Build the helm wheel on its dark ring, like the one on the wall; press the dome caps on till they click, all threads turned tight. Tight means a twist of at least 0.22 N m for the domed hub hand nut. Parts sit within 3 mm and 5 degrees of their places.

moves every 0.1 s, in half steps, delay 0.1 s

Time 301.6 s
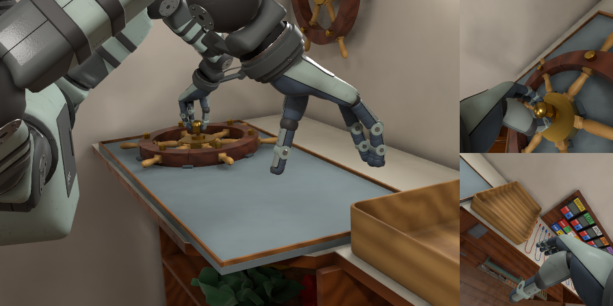C516 R521548416500600500598500521081t513490603i518589604m503590605r489590602e442521389 L472590642499600498574500433026t513481604i521442606m506443605r491464547e463508566

hold
hold
L500500503501526498500t501484496i498509497m499507497
L502500504503556497500t501483496i498510497
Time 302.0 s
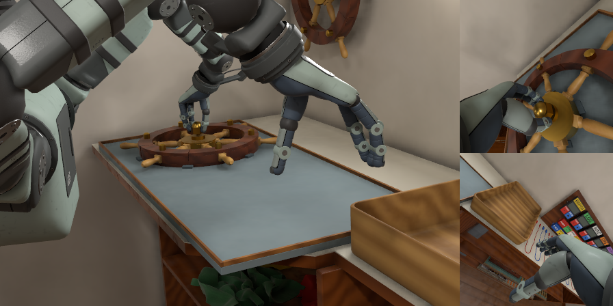C516 R521548416500600500598500521081t513490603i518589604m503590605r489590602e442521389 L472590642499600498570500428026t513481604i520442605m505443605r491464547e463507565

L502498504503582497500m500507497
L500498503500598497500e481478476
L500500503498606499500
L503500503500610500500
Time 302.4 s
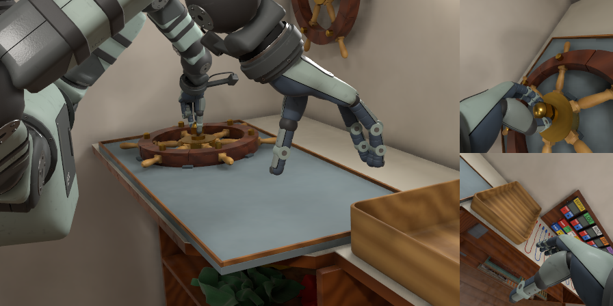C516 R521548415500600500598500521081t513490603i518589604m503590605r489590602e442521389 L472591642500600499511499401026t512481604i520442605m505443605r491464547e458502560

L503500503500610500500
L502500501501608498500
L502500501500608497500
L503500500498608499500
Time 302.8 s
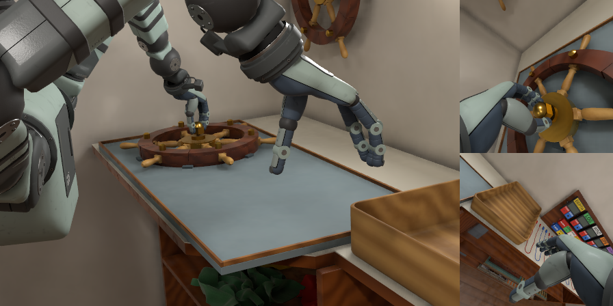C516 R521547416500600500598500521081t513490603i518589604m503590605r489590602e442521389 L472591642500600500438499422026t512481605i520443605m505443605r491464547e445495575

L503498500500610500500
L503498500500610500500
L501500498500610500500
L501500498500610500500
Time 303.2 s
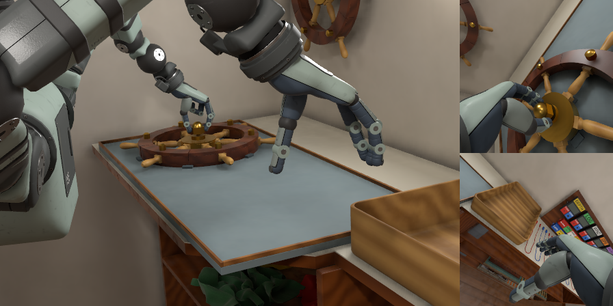C516 R521547416500600500598500521081t513490603i518589604m503590605r489590602e442521389 L472591643500600500401500488026t513482605i520443605m505444604r491464547e433498596

L500498497498610499500
L501498496498610499500
L499500494500610500500
L499500494500610500500t501481495i499508498m500504499
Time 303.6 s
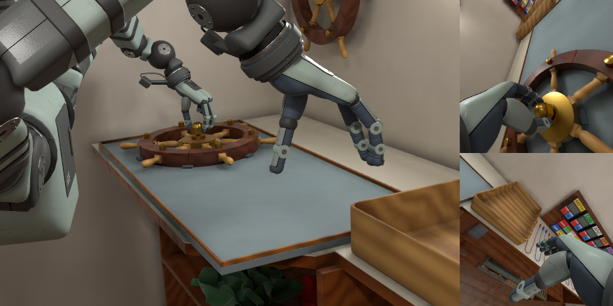C516 R521547416500600500598500521081t513490603i518589604m503590605r489590602e442521389 L473591642501600499422501562026t513482605i520443605m505445604r491464547e429511612

L498500496502608501500e475592570
L496500499502606501500e476584553
L494498501502604501500e500566531
L494498501500606503500e531546510
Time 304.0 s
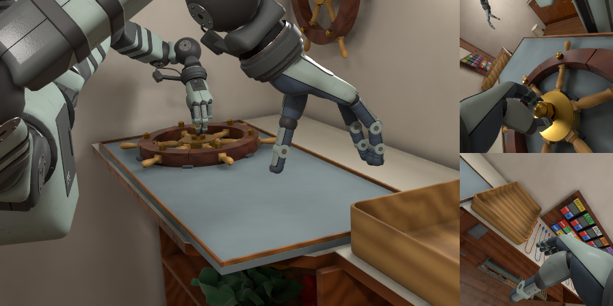C516 R521547416500600500598500521081t513490603i518589604m503590605r489590602e442521389 L473591642501600500487500599025t513481605i520442605m505444605r491464547e425528623

L496498499500608503500e555524491
L496498499499608502500e567496473
L496498499500608500500e574474455
L496498499500606500500i499511498m500507498e579468443
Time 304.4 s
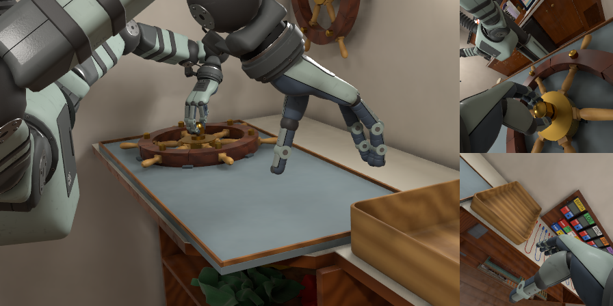C516 R521548416500600500598500521081t513490603i518589604m503590605r489590602e442521389 L472591642500600499560501580025t512480604i520442605m505443605r491464547e438528618

L496498502500594500500e570474444
L496498502500574500500
L496498502500542500500
L497498503501516498500
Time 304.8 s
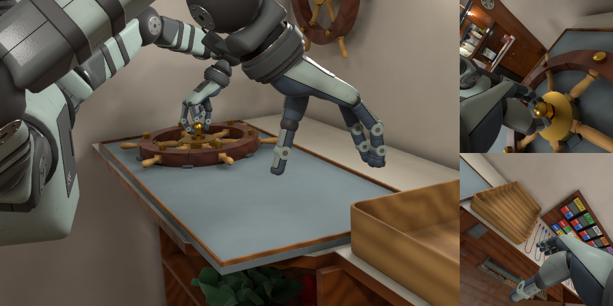C516 R521548415500600500598500521081t513490603i518589604m503590605r489590602e441521389 L472591642499600499592501538025t512480604i520442606m505443605r491464547e449524609

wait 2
L497500503t503487497i498509498m500506498
L497502503t501495499i499503499m500502499
L497500503t500501500i500499500m500499500
hold
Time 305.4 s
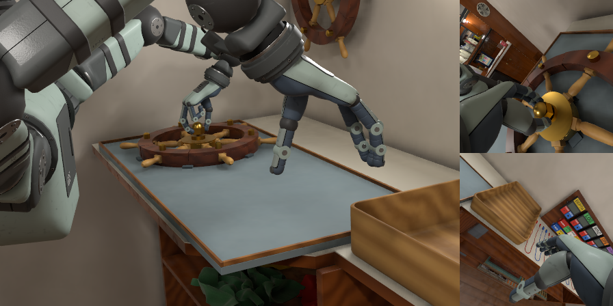C516 R521548415500600500598500521081t513490603i518589604m503590605r489590602e442521389 L472591642499600499593501536027t511481604i520441606m505442605r491464547e449524609

L497498503i500499500m500499500
L497498500498494499500t500501500i500499500m500499500
L497498500500474500500t500502500i500497500m500498500
L497500500500448500500t501506500i500493500m500494500r500501502
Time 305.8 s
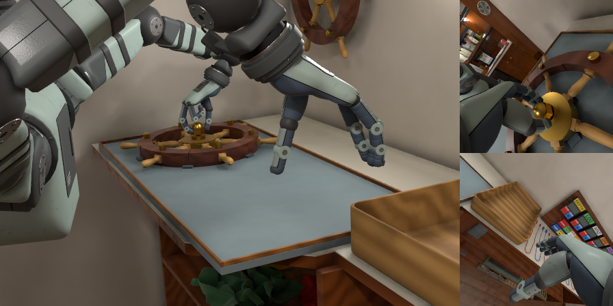C516 R521548416500600500598500521081t513490603i518589604m503590605r489590602e442521389 L472591642499600499590501543031t511483605i520439606m505440605r491464547e448524610

L497500500501422498500t502508500m500493500r500501504
L498500499501404498500t501505500i500496499m500495500r500501504
L498498499501394498500t501501500r500501505
L498498499500392500500t500499500r500501504
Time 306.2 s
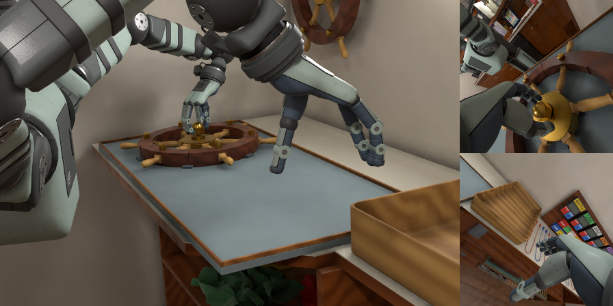C516 R521547416500600500598500521081t513490603i518589604m503590605r489590602e442521389 L472591642500600500546500589043t512489605i520434605m505434605r491465551e436524617

L498498499500394500500r500501504
L498498499500396500500
L500498497501396498500
L500498497501394498500r500500501
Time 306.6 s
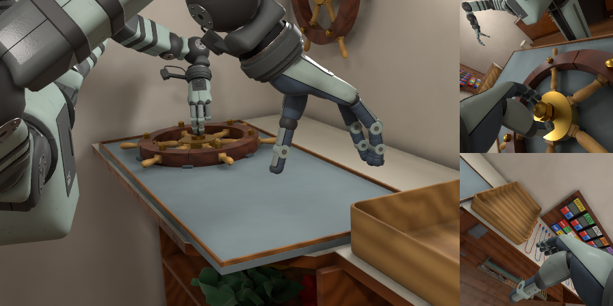C516 R521547416500600500598500521081t513490603i518589604m503590605r489590602e442521389 L473591642500600500471500596042t512488605i520433605m505433605r491466555e421518619

L498498499500394500500
L499498502500394500500e464446465
L499498502501394498500e502436447
L501498498501394498500e534432432
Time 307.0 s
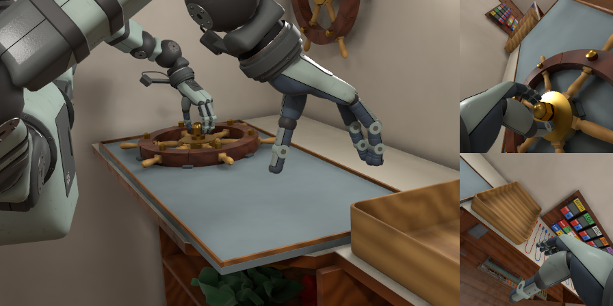C516 R520547416500600500598500521081t513490603i518589604m503590605r489590602e442521389 L472591642500600500412500548042t512488605i520433605m505433605r491466555e413506612

L501498498500394500500e557438422
L500498500500394500500e584448411
L500498500501394498500e606462401
L502498501501394498500
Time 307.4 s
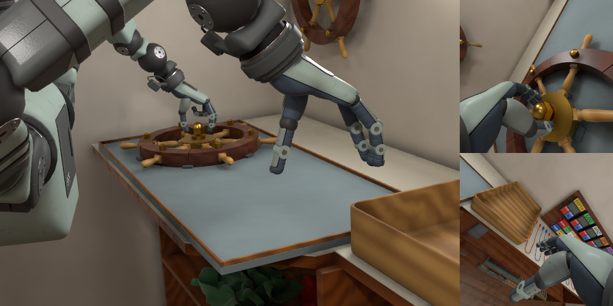C516 R521547416500600500598500521081t513490603i518589604m503590605r489590602e442521389 L472591642499600499404499473042t512488605i520433605m505433605r491466555e429495594

L502500501500394500500e579486402
L499500502500394500500
L496498502500394500500
L499498502501396498500
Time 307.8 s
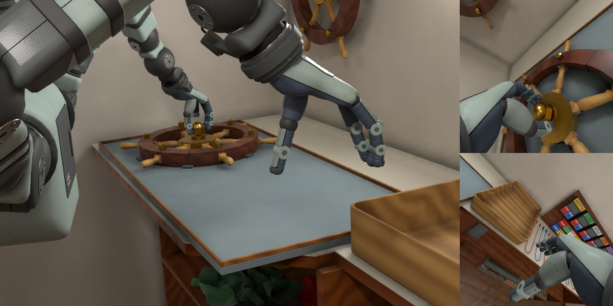C516 R521548416500600500598500521081t513490603i518589604m503590605r489590602e442521389 L472591642499600499449499414042t512488605i520433605m505433605r491466555e445494574

L499500502501410498500
L499498502501428498500
L497498503500458500500
L496500502500484500500
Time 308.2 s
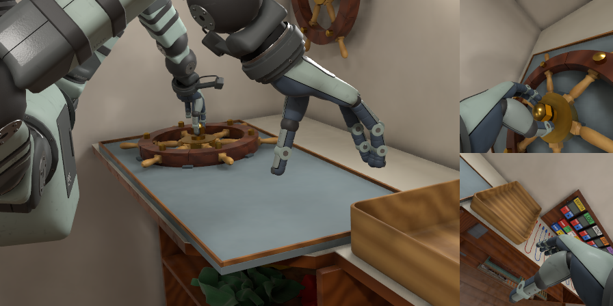C516 R521548415500600500598500521081t513490603i518589604m503590605r489590602e442521389 L472591643500600499498499400042t512488605i520433605m505433605r491466555e453499564

hold
hold
Lt500498500i500502500m500502500
Lt500495500i500505500m500505500
Lm500505500
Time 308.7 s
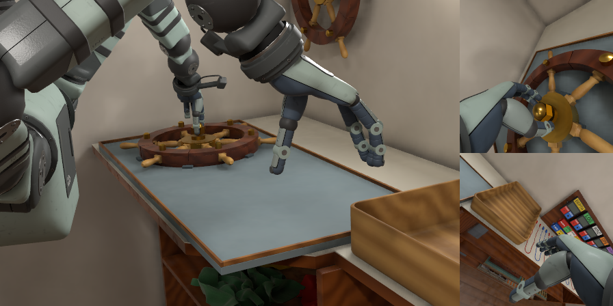C516 R521548416500600500598500521081t513490603i518589604m503590605r489590602e442521389 L472591643499600499499499400040t513487605i520434605m505434605r491466555e454499564

Lt500495500i500505500m500505500
Lt500496500i500504500m500506500
Lt500496500i500504500m500506500
Lt500501500i500504500m500506500
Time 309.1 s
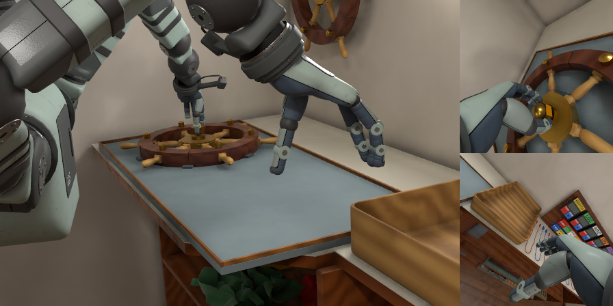C516 R521548416500600500598500521081t513490603i518589604m503590605r489590602e442521389 L472591642499600499499499400030t513483605i520440605m505441606r491466555e454499564

Li500504500m500500499
Lt500496499i499500500m500503499
Lt501488498i499502499m500505498r500500499
Lt501482496i499505499m500508498r500500497
Lt501486497i499505499m500507498
L499498502500504500500
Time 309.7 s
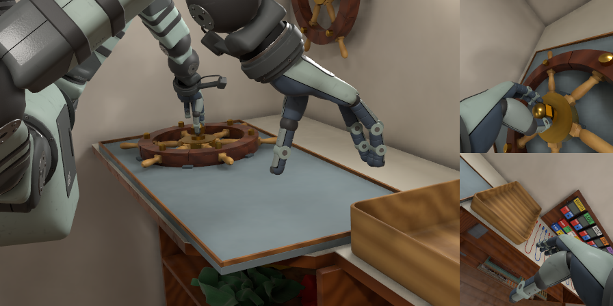C516 R521548415500600500598500521081t513490603i518589604m503590605r489590602e442521389 L472591642499600499499499400026t513481604i520442605m506442606r491466554e454499564

L499498502500526500500r500500498
L499498502500552500500r500500498
L497500500498580499500
L499500502498596499500t499488497m499508497r500500498e438476574
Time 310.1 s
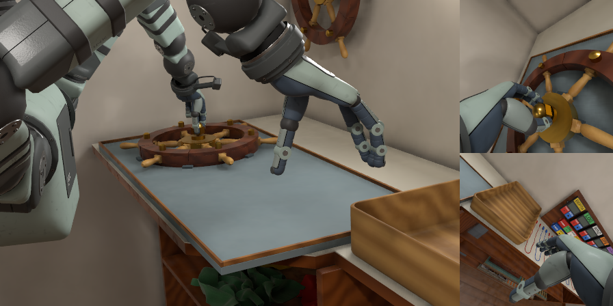C516 R521548415500600500598500521081t513490603i518589604m503590605r489590602e442521389 L472591642499600500473499404026t514481604i519442605m506442606r492466551e448495570

L499500502498606499500
L499498502500608500500
L499498502501608498500t499486497i500505499r500499498
L499498502501608498500t499484496i500506498m500508497e464530590
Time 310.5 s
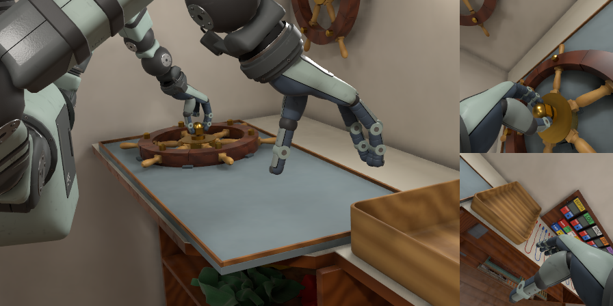C516 R521547416500600500598500521081t513490603i518589604m503590605r489590602e442521389 L472591642499600499415499447026t514481604i519443605m505443605r492466550e433494589

L499498502500608500500t499482495m500509497r500499498e487544581
L500500500500608500500t498482495
L500500500500608500500i499505499r500499499
L500498500500608500500m500508497
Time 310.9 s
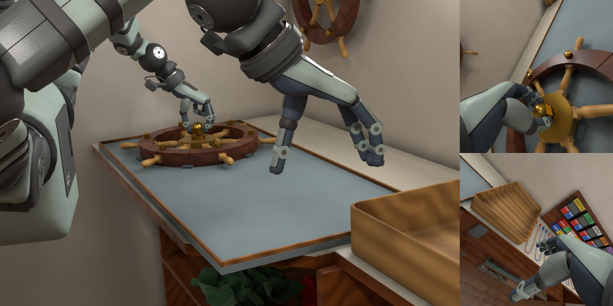C516 R521548416500600500598500521081t513490603i518589604m503590605r489590602e442521389 L472591642500600500402500521025t514481605i520444604m505444605r491465547e430504605

L500498500500608500500
L500500500500608500500e480588574
L500500500500608500500e472594568
L499500502502606501500e484588554
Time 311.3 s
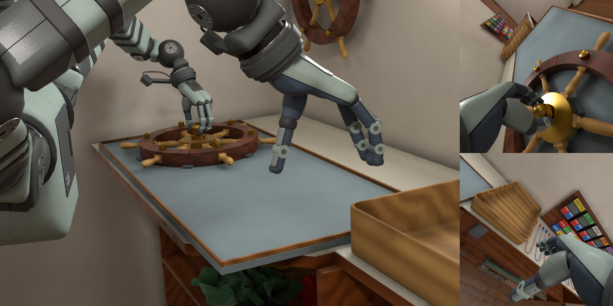C516 R521547416500600500598500521081t513490603i518589604m503590605r489590602e442521389 L472591642501600499446501584025t514481604i520444605m505444605r491464547e425521620

L499498502502606501500t496482495e510570529
L500498500502606501500
L500498500499606502500e553520490
L500498500499608502500e568492471
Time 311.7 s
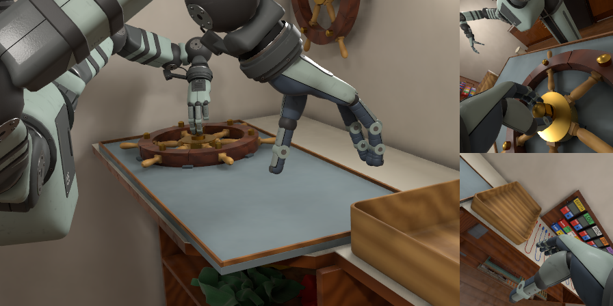C516 R521547416500600500598500521081t513490603i518589604m503590605r489590602e442521389 L472591642501600500519500598025t514480604i520443605m505442605r491464547e430531623

L501498498502608501500e577474455
L500498497502604501500e579466443
L500498497502590501500e573468438
L500498497500570503500e559480448
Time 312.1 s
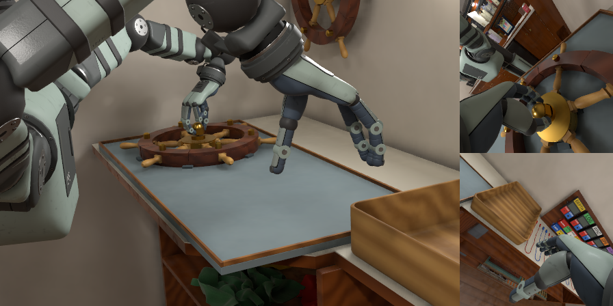C516 R521547416500600500598500521081t513490603i518589604m503590605r489590602e442521389 L472591643501600499581500559025t512480604i520443605m505442605r491464547e445525612

L498498496500540503500
L498498496502516501500
hold
hold
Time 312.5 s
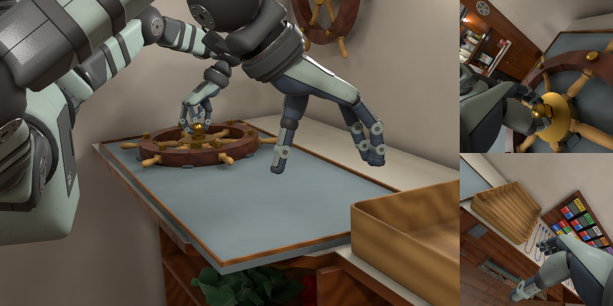C516 R521547416500600500598500521081t513490603i518589604m503590605r489590602e441521389 L472591643500600499593500537025t512480604i520443605m505442605r491464547e449524609

Lt498488497i499505499m500508498
L500500497t499496499i500502499m500503499
Lt500501500i500499500m500499500
L500498497
L500496497i500499500m500499500
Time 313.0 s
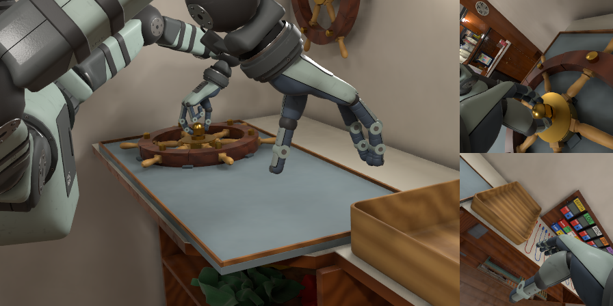C516 R521547416500600500598500521081t513490603i518589604m503590605r489590602e442521389 L472591643500600499593500537028t513482604i520442605m505441606r491464547e449524609

L500496497500496500500t499500500i500499500m500499500
L497498497500474500500t500503500i500497500m500497500
L496500499500446500500t500507500i499493500m500493500r500501502
L497500500500420500500t500506500i499492500r500502505
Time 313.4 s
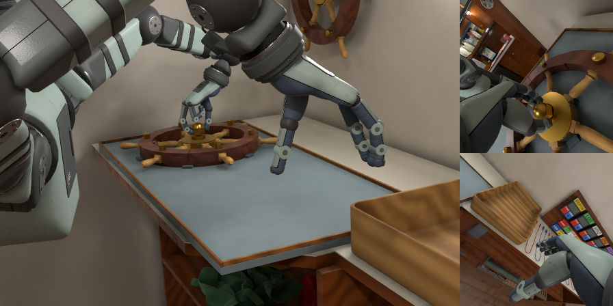C516 R521548416500600500598500521081t513490603i518589604m503590605r489590602e442521389 L472591642500600499584500554034t512484604i520438605m505437606r491464547e446524611

L498500499500402500500t500503500i500495500m500496499r500502506
L498500499500392500500i500499500r500501505
L498498499500390500500r500500504
L498498499500392500500
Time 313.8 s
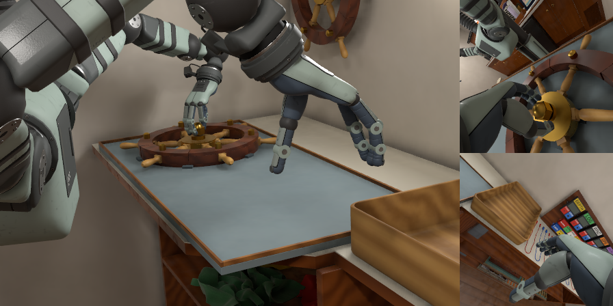C516 R521547416500600500598500521081t513490603i518589604m503590605r489590602e442521389 L472591642500600499525501597042t512487604i520434605m505433605r492466554e432523618

L498498499500392500500
L498498499500392500500
L498498499502392501500
L498500499502392501500e442450475
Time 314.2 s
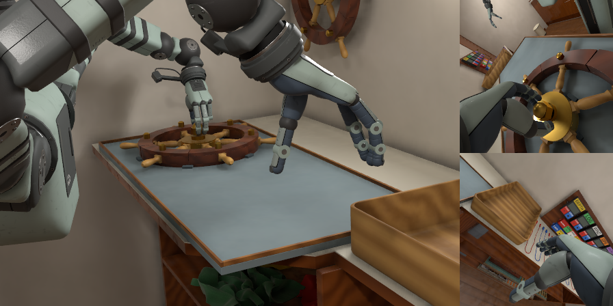C516 R521547416500600500598500521081t513490603i518589604m503590605r489590602e442521389 L472592642500600499449501586041t512487604i520434605m505433605r492466555e416515618

L498498499503392500500e475440458
L500496500501392498500e506432443
L502496501501390498500e538432430
L500498500500390500500e568438419
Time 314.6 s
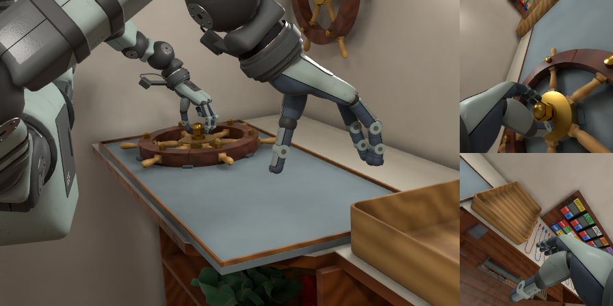C516 R521547416500600500598500521081t513490603i518589604m503590605r489590602e442521389 L472592642499600500403499524041t512487604i520434605m505433605r492466555e415502607

L500500500500392500500e595450405
L501500498501392498500e614468395
L502500501501390498500e605482393
L502498501501390498500
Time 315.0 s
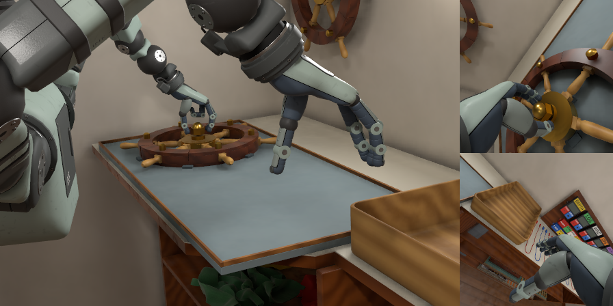C516 R521548416500600500598500521081t513490603i518589604m503590605r489590602e442521389 L472592642499600499415499448041t512487604i520434605m505433605r492466555e436494586

L499498502501392498500
L496498502500390500500
L496500502500390500500
L499498502501390498500
